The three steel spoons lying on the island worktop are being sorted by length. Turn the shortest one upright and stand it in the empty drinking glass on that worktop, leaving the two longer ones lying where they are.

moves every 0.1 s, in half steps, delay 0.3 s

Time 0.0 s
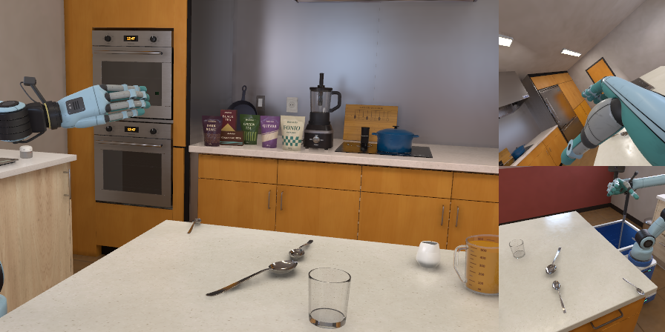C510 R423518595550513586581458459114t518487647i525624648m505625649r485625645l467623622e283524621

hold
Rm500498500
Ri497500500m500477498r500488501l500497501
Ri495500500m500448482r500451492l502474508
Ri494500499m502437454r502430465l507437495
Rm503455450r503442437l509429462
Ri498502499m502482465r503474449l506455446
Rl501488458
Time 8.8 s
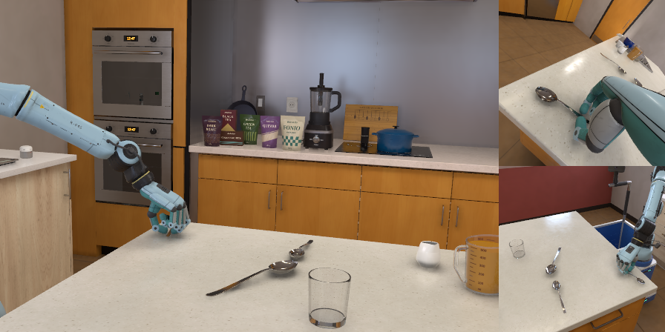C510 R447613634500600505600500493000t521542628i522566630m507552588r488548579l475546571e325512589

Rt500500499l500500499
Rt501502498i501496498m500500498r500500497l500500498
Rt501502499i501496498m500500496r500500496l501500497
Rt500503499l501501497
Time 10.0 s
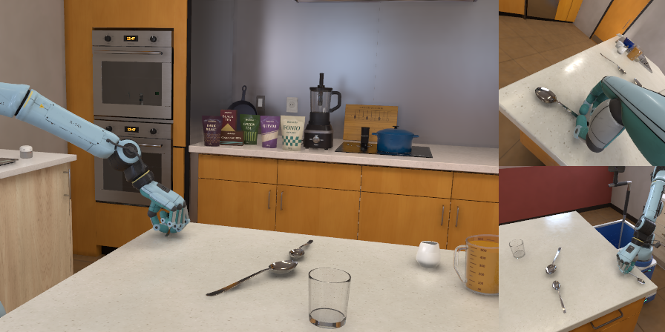C510 R447613634500600505600500493000t521542628i522568629m508552584r488548575l475547568e325512589

R500478500m500500502
R500486500
hold
hold
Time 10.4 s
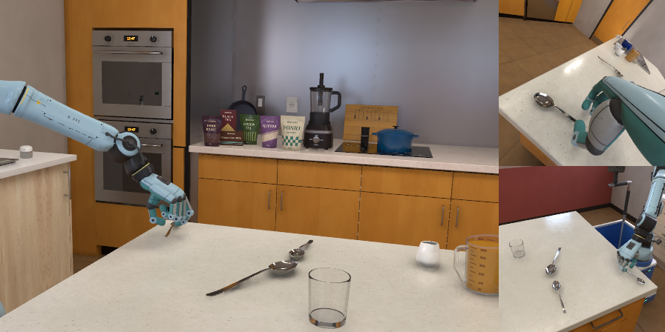C510 R447607634500600505600500493013t521534628i520578629m508552587r489548578l475546571e323512588

hold
R498506501500502500500
R496514501500506500500
R494524502
R496532501
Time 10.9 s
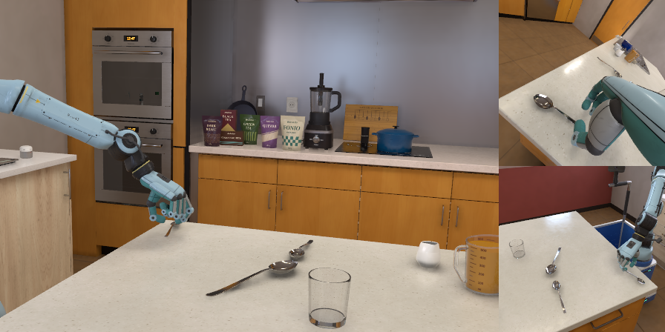C510 R447606634500600505600500493013t521534628i520578629m508552588r489548578l474546571e323512588

R497528500
R499518498
R500506500
hold
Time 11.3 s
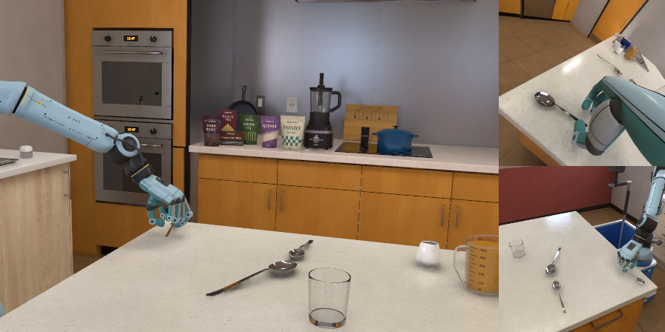C510 R447609634500600505600500491013t521534628i520578629m508552588r489548578l474546571e324512588

hold
hold
R500504500502502499500t500504500i500497500
R499510498t500502499i500499499
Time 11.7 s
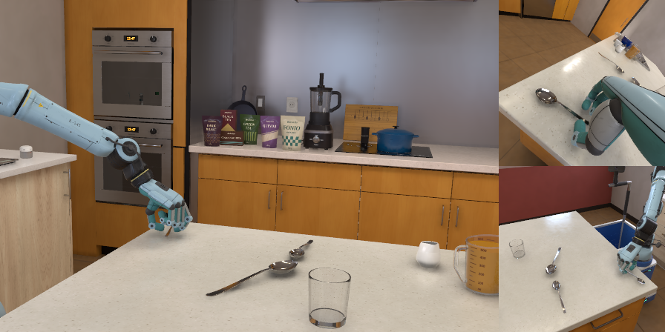C510 R447612634500600505600500491013t521534628i520578629m508552588r489548578l474546571e324512589

R499510498t500503499i500497499m500500497r500500497l501500497
R499508498500502500500t500501500i500498500m499500500r499500500l501500500
Rt500499500i500499500
R500500500t500501500i500498500m500500498r500500498l500501499
Rt500501500i500498500m500500501r500500501l500500501
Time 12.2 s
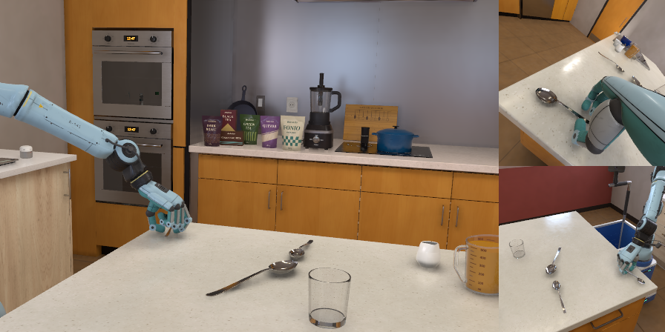C510 R446613634501600506599500490010t521536627i521577629m508552587r489548578l475546570e324513589

R500498500t500504501i500496501
Ri501496501
Rt500503500i501495500
Rt500502500i501494500
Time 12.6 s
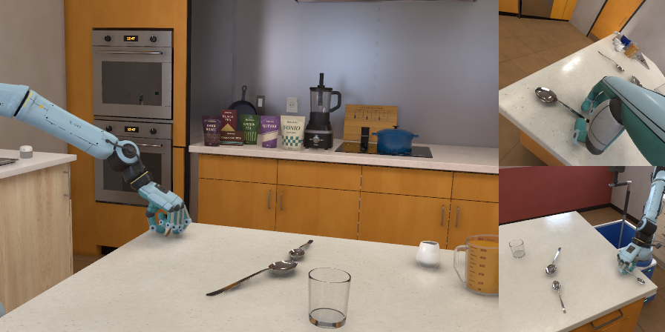C510 R446613634501600505599500489008t521537628i521574629m507551586r488548577l475547569e325513589

Rt500503500i500495500
Rt500503500i500495500
Rt500504500i501494500
Rt500504500
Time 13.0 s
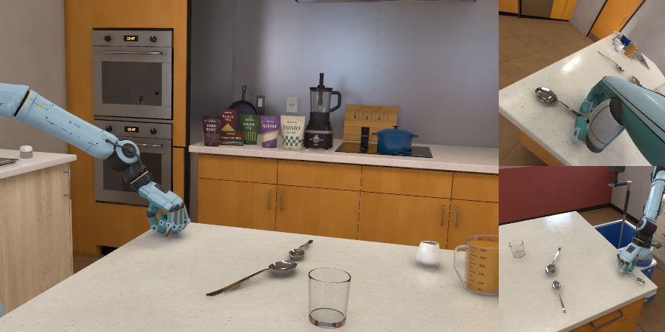C510 R446613634501600505599500489001t521541628i522569630m507551588r488548579l475546571e325513589

Rt500504500
Rt500500499i500498498
Rt500501498i500497497m500501498r500500497l500500497
Rt500502498i500496498m500500496r500500496l501500497
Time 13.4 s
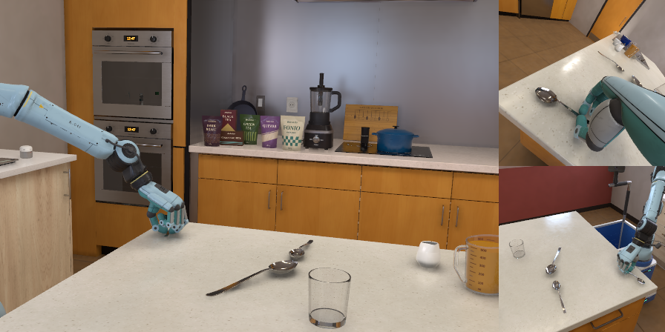C510 R446613634501600505599500489000t521545628i523563631m507551588r488548579l475546571e325513589

Rl501500497
Rm500500496r500500497l501501497
Rm500500496r500500497l501501497
Rr500501497l500501497
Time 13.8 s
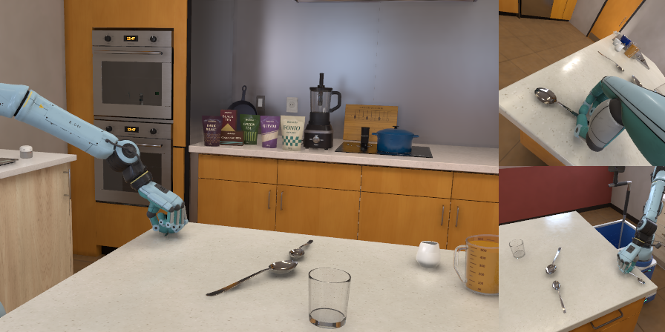C510 R446613634501600505599500489000t521546627i523561629m507552586r488548576l475546569e325513589

R500498500t500501500i500500499l500500499
R500496500t500496501i499507500m500500503r500500502l500500502
R500488500t500490502i498515500m500500503l501498503
R500476500t500488501i498516501l501498504
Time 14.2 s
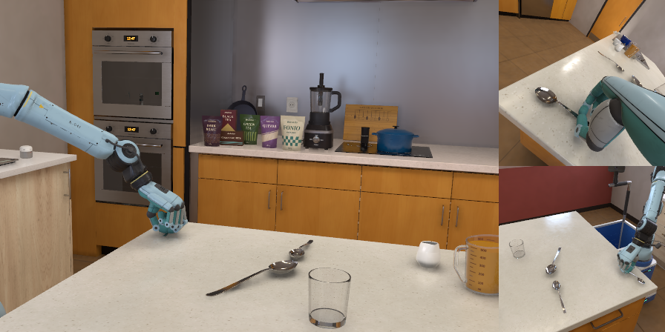C510 R446613634501600505599500489000t521546627i523560629m507552581r488548572l475548565e325513589

R500468500m500500503r500500502
R500466500r500500502l500500502
R500472500m500500504r500500502
R500482500r500500503l500501501
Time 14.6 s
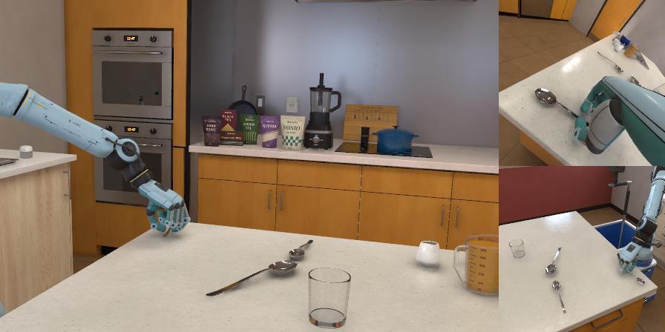C510 R446612634501600506599500489007t521538629i521574629m507552584r488548574l475546568e324513588

R500492500l500501501
hold
hold
hold
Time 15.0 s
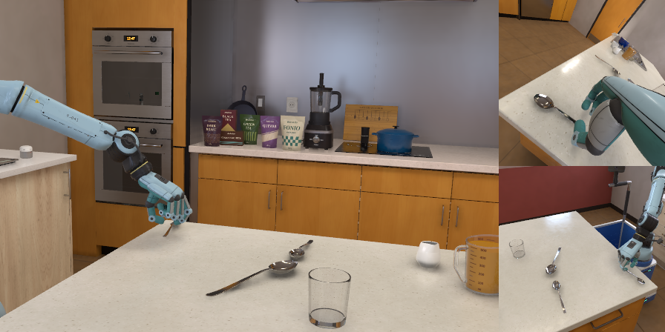C510 R446606634501600505599500489013t520534628i521578630m507551588r488548577l475546570e322512588

R497504500500502500500
R493510501499506498500
R493522501
R496532501500504500500
R498528501
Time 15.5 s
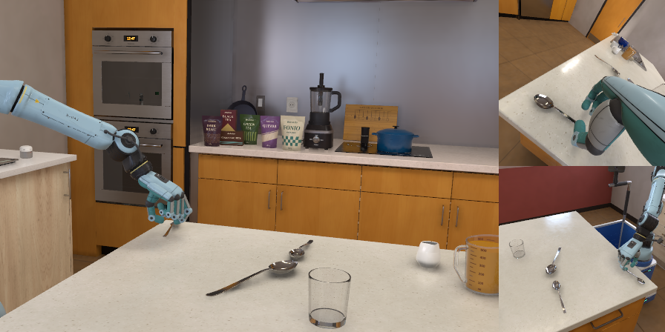C510 R446606634501600506599500488014t520533628i521578630m507551588r488548579l474547571e322512588

R500518500
hold
hold
hold
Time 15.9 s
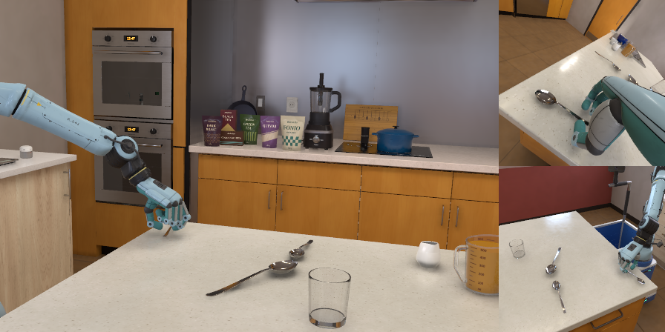C510 R445611634501600505599500486014t520533628i521578630m507551588r488548579l474547571e323513588

R500502500t500502500i500498500
R499508498t500501499i500499499
R499512498498502501500t500503499i500497499m500500498r500500498l501500498
Rt500501500i500498500m500501500r499500500l501500500
Rt500499500i500499500r500500501
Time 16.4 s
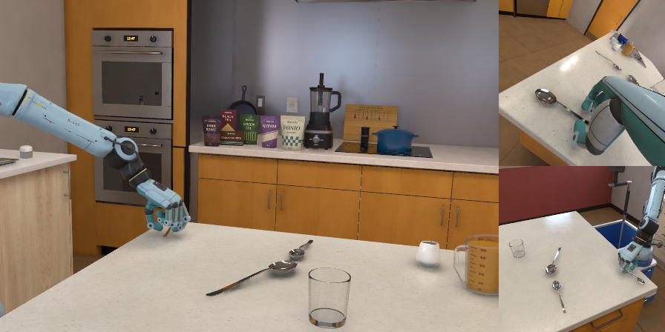C510 R445612634501600505599500486012t521534628i521578630m507551588r488548579l474547571e324513588

Rt500501499i500498499m500501500r500500499l500500499
Rt501500500i500498500m500500501r501500500l500500501
Rt500504500i500495500r500500501l500500501
Rt500504501r500500501l500500501
Ri501495500
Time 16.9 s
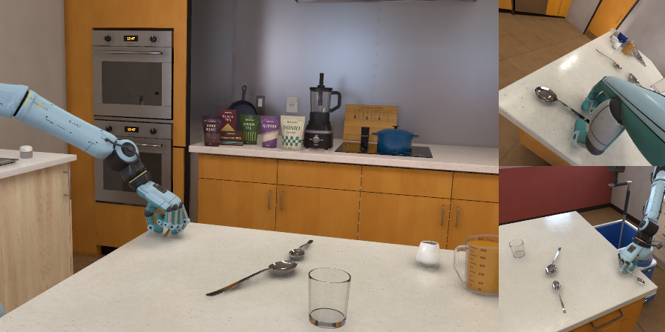C510 R445613634501600505599500485010t521536627i521575629m508552587r488548578l475547570e324513589

Rt500502500i501495500
Rt500502500i501495500
Rt500503500i500495500
Rt500504500i500495500
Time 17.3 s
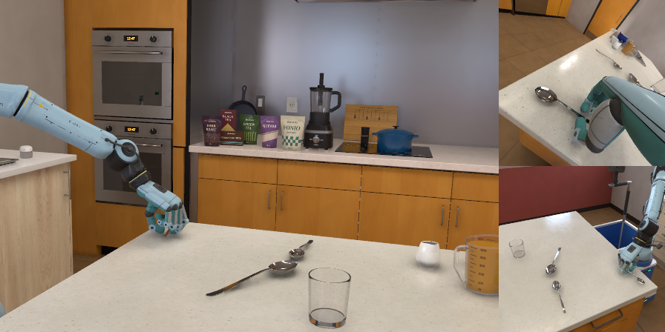C510 R445613634501600505599500485004t521540628i522570630m508552588r488548579l475546571e324513589

Rt500504500i500495500
Rt500504500
Rt500504500
Rt500504500
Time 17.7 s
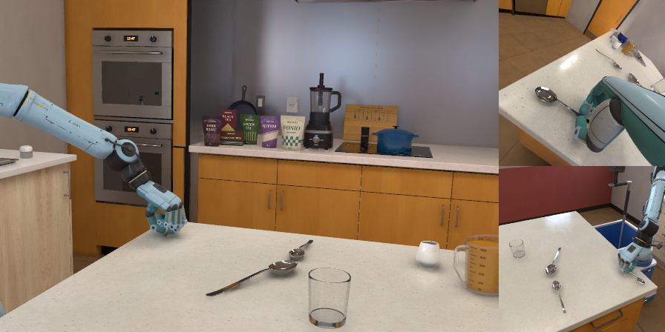C510 R445613634501600505599500485000t521543628i522564630m508552588r488548579l475546571e324513589

Rt500505500
Rt500501499i500497499m500500499r500500499l500500499
Rt500502498i501496498m500500496r500500497l501500497
Rr500500496
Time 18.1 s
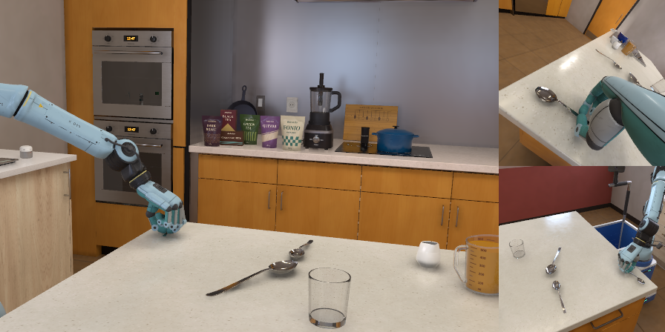C510 R445613634501600505599500485000t521547628i522563630m508552588r488548579l475546571e324513589

hold
R500496500t500498499i499502499r500500499
R499492498t500492501i498510500m500500502r500500502l500500502
R499482498t500487501i498516500m500500503
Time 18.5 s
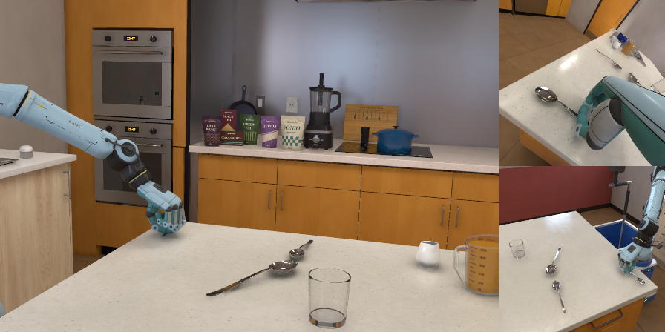C510 R445613634501600505599500485000t520547628i523561630m508552585r489548575l475547568e324513589

R500474500r500500502l500500502
R500468500m500500502r500500502
R498468501l500500501
R498476501t500499499
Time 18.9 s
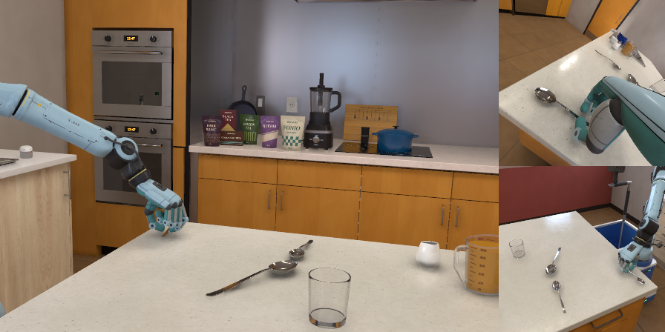C510 R445611634501600505599500485007t520538628i521574630m508552587r489548577l475546570e324513588

R500486500
hold
hold
R500500500
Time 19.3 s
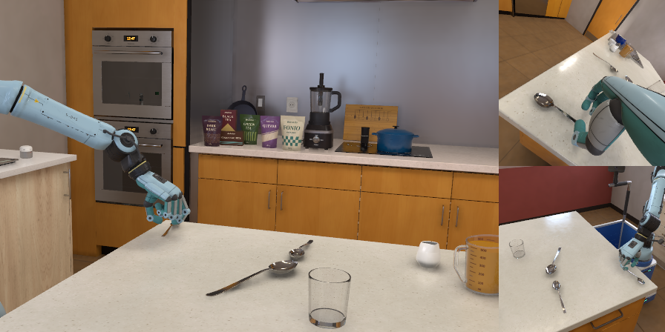C510 R445606634501600505599500485013t520534628i521578630m508552588r489548579l475546571e322512587

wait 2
R498506501502504499500
R497512503502506499500
R495524504
R497530503
R498528501
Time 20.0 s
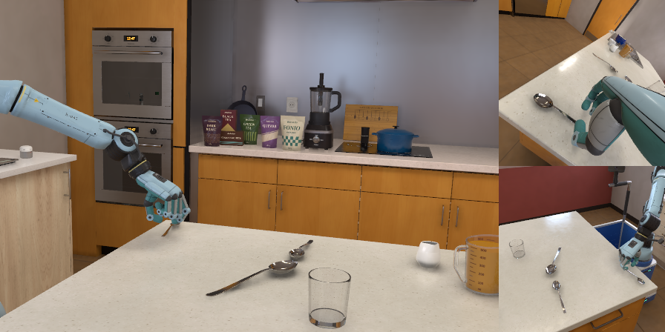C510 R445606634501600505599500484013t520534628i521578630m508552588r489548579l475546571e322512587

R500518500
R500508500
hold
hold
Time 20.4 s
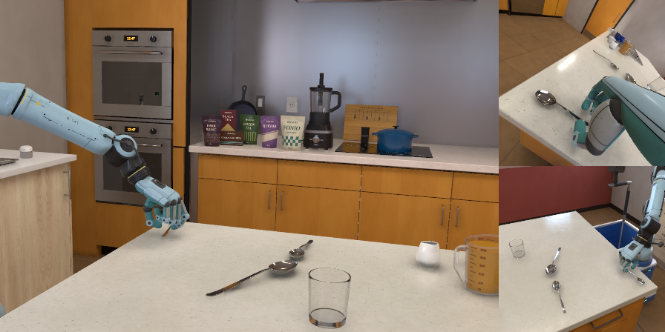C510 R445611635501600505598500482013t520534628i521578630m508552588r489548579l475546571e323513588

hold
R499504498500502500500t500503500i500497500
R499508498t500501500i500498499r500500499l500500499
R497510497500504500500t500503500i500497499m500500497r500500497l500500497
R499508498t500501500i500498500m499500500r499500500l501500500
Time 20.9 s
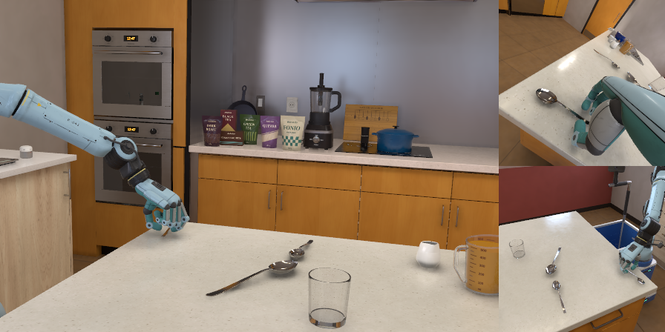C510 R445612635501600505598500482013t520534628i521578630m508552588r489548579l475546571e323513588

Rt501500500i500499500
R500500500t500501499i500498499m500500498r500501499l500501499
Rt500501500i500497500m500500501r500500501l500500501
Rt500504501i501496501r500500501
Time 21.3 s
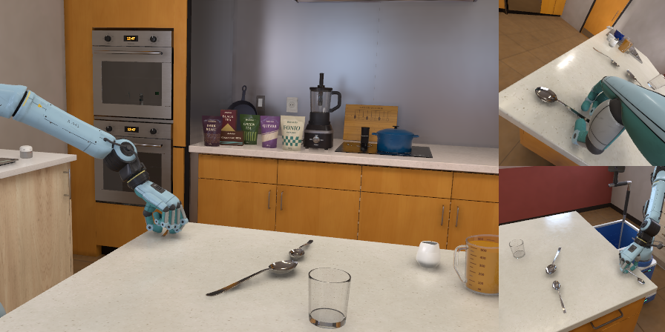C510 R444613634501600505598500480009t520536628i521575629m507552587r488547577l475546570e324513588

R500498500t500504501i500496501
Ri501495500
Rt500503500i501495500
Rt500503500i501495500
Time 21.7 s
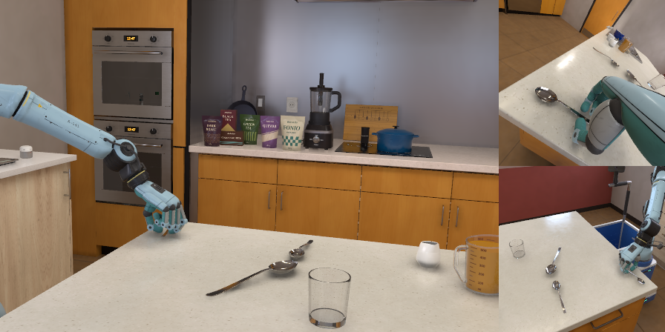C510 R444613634501600505598500480005t521539628i522572630m507551588r488548579l475546571e324513588

Rt500504500i500495500
Rt500504500i500495500
Rt500504500
Rt500504500
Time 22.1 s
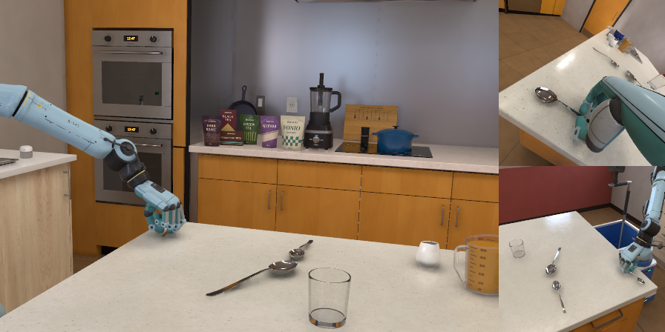C510 R444613634501600505598500480000t521543628i523566630m507551588r488548579l475546571e324513588

Rt500505500
Rt500501499i500498499
Rt500502498i501495498m500500497r500500497l500500498
Rt500502498m500500496r500500496l501500497
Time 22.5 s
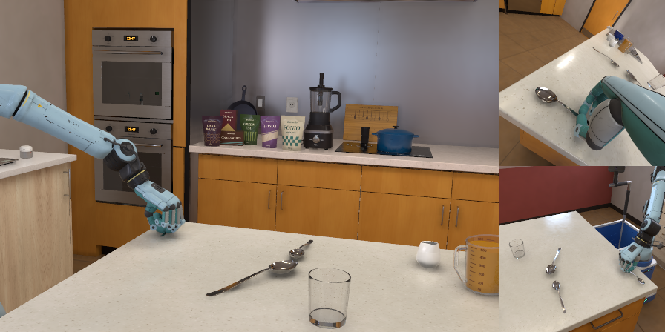C510 R444613634501600505598500481000t521547629i522563631m507551588r488548579l475546571e324513588

Rm500500496
Ri500497498m500500496r500500496l501501497
Rl501500498
R500498500t500501499i500500499
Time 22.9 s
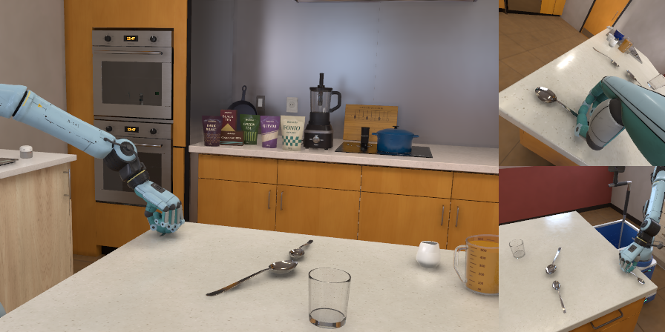C510 R444613634501600505598500481000t521547628i523561630m507551585r488548576l475546569e324513588

R500496500t500495500i499507500m500500502r500500502l500500502
R500488500t500489500i498515500l500500502
R502476499t500487501i498515500m500500503r500500502
R502468499t500491500m500500503r500500503l500500502
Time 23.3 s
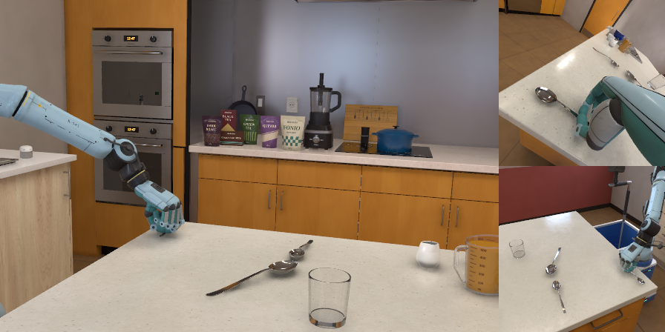C510 R444613634501600505598500481000t520547628i523562630m507552582r488547573l475547566e324513588

R500466500l500500502
R500472500m500500503l500500502
R500482500r500500501
R500492500
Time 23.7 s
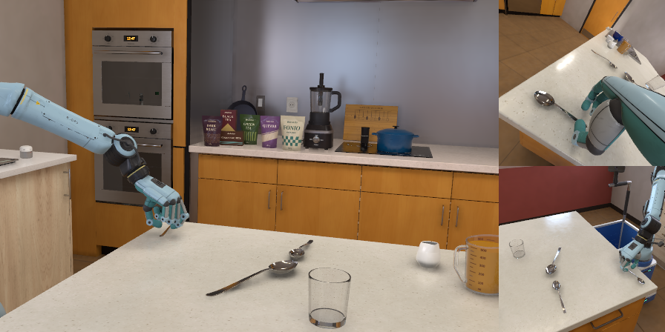C510 R445609634501600505598500481012t520534628i521577630m508551586r488547577l475547569e322513588

hold
hold
R497504503500502503500
R494512502500506503500
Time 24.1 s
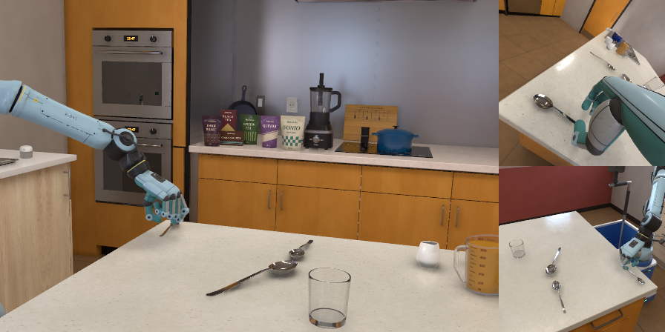C510 R444606634501600505598500481013t520534628i520578630m508551588r488547578l474547571e321513587

R494524502
R497532503500504500500
R498528501
R498518501
R500508500
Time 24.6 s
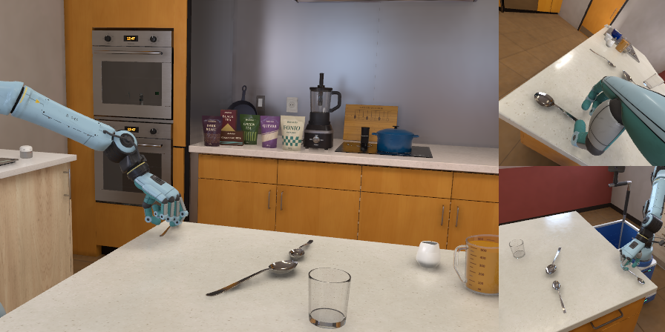C510 R444608635500600505598501478013t520534628i520578630m508551588r488547578l474547571e322513587

R500504500
hold
hold
hold
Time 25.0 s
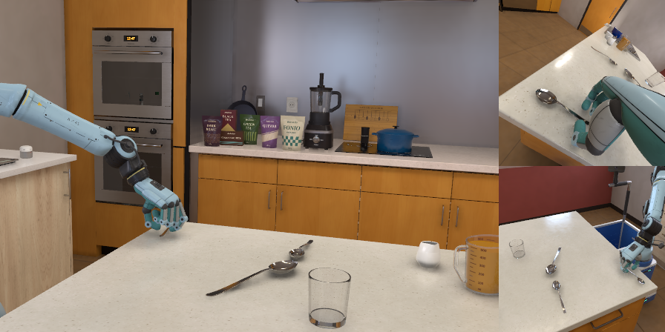C510 R444612635500600505597501477013t520534628i520578630m508551588r488547578l474547571e323513588

R499502498t500503500i500496500
R497510500499502498500t500502499i500498499
R497512500t500503499i500497498m500500497r500501497l501500497
R497510500t500501500i500499500m500501500r500500501l501500500
Rt500499500i500499500r500500501l500500501
Rt500501500i500498500m500500499r500501499l500500499
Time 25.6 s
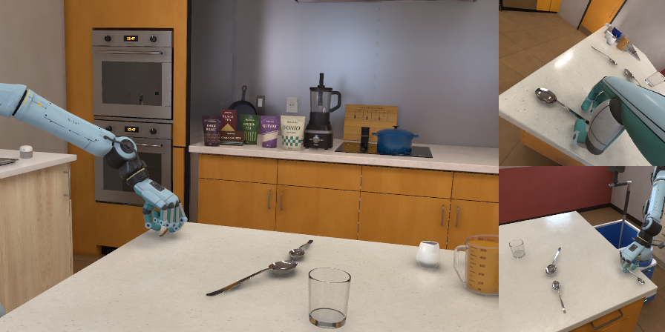C510 R443612635501600505597500477010t521535628i521576630m508551588r488547578l474547571e323513588

Rt500501500i500498500m500500501r500500501l500500501
Rt500504501i500496501r500500501
Rt500504501i500496501
Ri501495500
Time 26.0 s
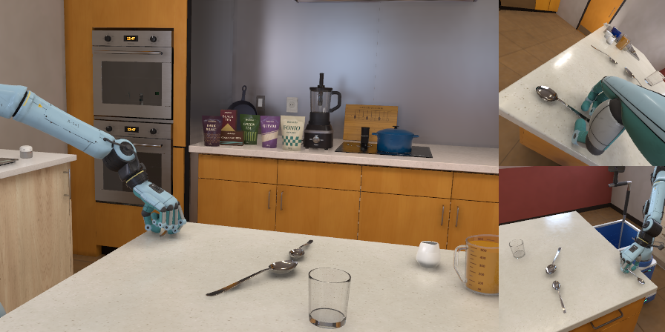C510 R443614635501600505597500476009t521536627i521574629m508552586r488548577l475547569e324513588

Rt500502500i501494500
Rt500503500i501494500
Rt500503500i500495500
Rt500504500i500495500
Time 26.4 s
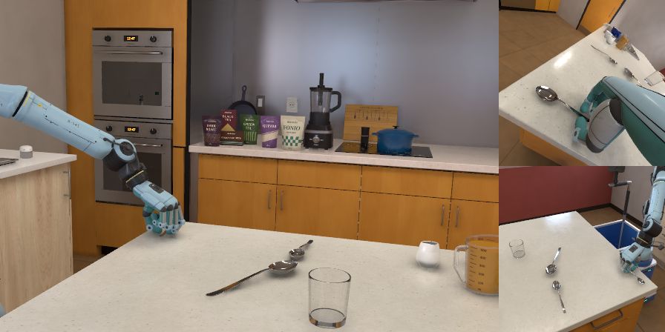C510 R443614635501600505597500476002t521540628i522569630m508552588r488548579l475547571e324513588

Rt500504500
R500502500t500501499i500498499
Rt501503498i501496497m500500498r500500497l500500498
Rm500500496r500500496l501500497
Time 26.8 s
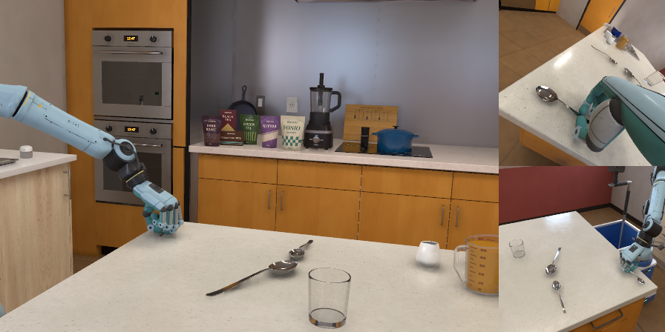C510 R443614635501600505597500476000t521543629i522564631m508552588r488548579l475547571e324513588

Rt500504498i501495497
Ri501495498m500500496r500500496l501501497
hold
Rm500500496r500501497l500500497
hold
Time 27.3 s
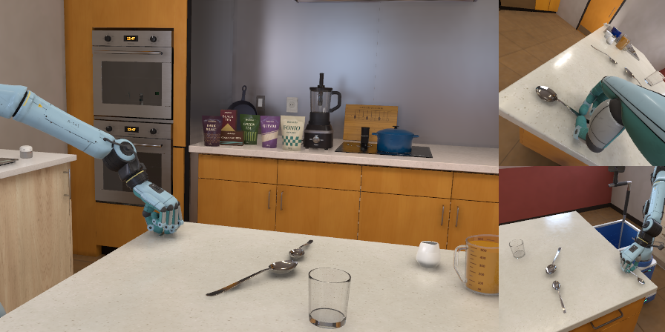C510 R443614635501600505597500476000t521543628i522564630m508552585r489548575l475547568e324513588

R500502500r499501498l500501498
R500498500497500500500
R500494500491502502500
R501486502483502504500
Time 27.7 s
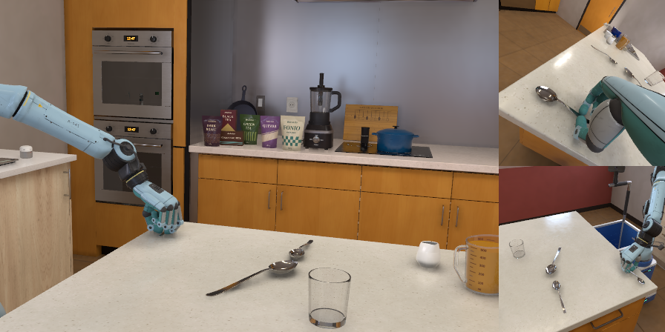C510 R443614635501600505597500476000t521543628i522564631m508552580r489548572l475547565e324513588

R501476504471502506500
R502470509463500509500
R504466510460500511500
R505466512458500513500
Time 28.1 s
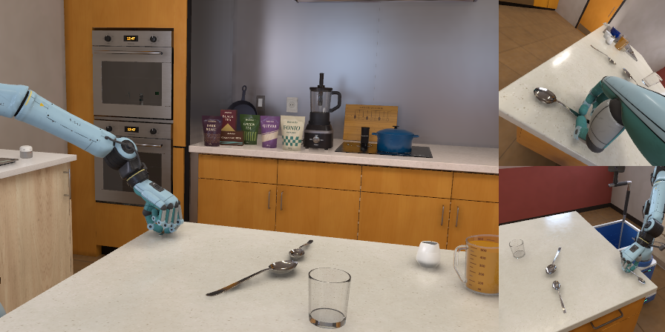C510 R443613634500600500597500476000t520543629i523564631m508552580r488549571l474548564e325513589

R503466513457500511500
R503468516457500511500
R504468517457500511500
R506470519457500511500
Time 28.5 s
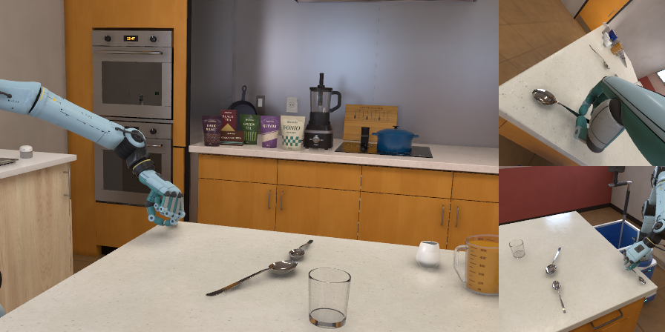C510 R443607635494597476597500475000t520543629i523564631m508552580r488549571l474548564e332513594

R504472520457500511500
R506466522460500511500
R506456522460500511500
R506452519468500509500
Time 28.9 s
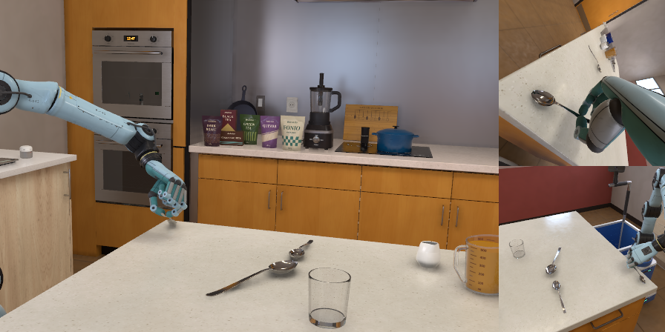C510 R444600637488586451597500475000t520543629i523563631m508552580r488549571l474548564e341514602

R502460511481500506500
R500474503t501503499i500498499m500501499r500501500
hold
hold
